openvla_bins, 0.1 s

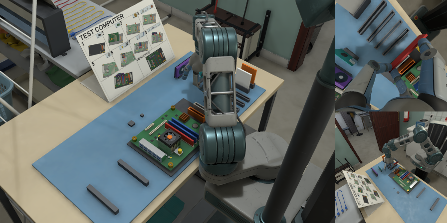R 141 -100 1423, 7 73 67, -66 54 -52, 0, tips 0 -9 156, 98 0 155, 0 9 157, -98 0 155. Base. Camera 1070, 1 -70 -72

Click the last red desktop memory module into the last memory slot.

114 138 117 130 125 130 0 128 128 128 128 128 128 128 128 128 128 128 128 128 128 128
